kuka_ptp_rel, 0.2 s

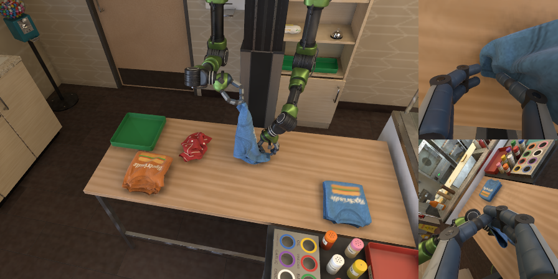R joints 6 -4 115 92 -104 66, 461 -39 416, 35 80 -50, 63 -59 -51, 0, tips 0 -2 140, 12 1 143, -12 7 145. L joints -9 -5 77 41 -70 87, 402 103 41, 0 2 -100, 2 -100 -2, 24, tips 0 21 146, 12 -20 147, -12 -20 146. Torso joints 837. Base. Camera 1405 88 1190, -65 -20 -73, -23 97 -6

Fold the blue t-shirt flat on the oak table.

L: PTP_REL {A1 -0.25, A2 0.60, A3 -2.25, A4 0.44, A5 1.40, A6 -0.98}
L: GRIP(24.2)
